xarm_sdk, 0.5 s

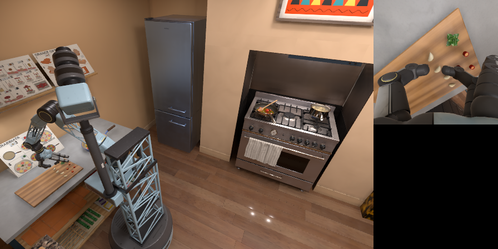R 673 212 73, -9 -14 -99, -57 -81 16, 26, tips 0 -26 158, 30 118 162, 0 23 160, -30 121 160. Base. Camera -882 619 1288, 41 -71 -57, -87 -50 0
arm.set_servo_cartesian([673.2, 211.7, 72.6, 170.7, -0.4, -35.1])
arm.set_gripper_position(146)
arm.move_thumb(0.0, -26.2, 157.9)
arm.move_index(30.3, 118.5, 162.4)
arm.move_middle(0.0, 23.3, 159.7)
arm.move_ring(-30.3, 121.1, 160.2)
base.move(0.0, 0.0, 0.0)

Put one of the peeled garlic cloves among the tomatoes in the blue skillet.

arm.set_servo_cartesian([674.8, 218.1, 70.4, 170.8, 0.1, -38.6])
arm.set_gripper_position(148)
arm.move_thumb(0.0, -26.4, 158.0)
arm.move_index(30.3, 121.5, 159.4)
arm.move_middle(0.0, 23.4, 159.6)
arm.move_ring(-30.3, 125.4, 156.0)
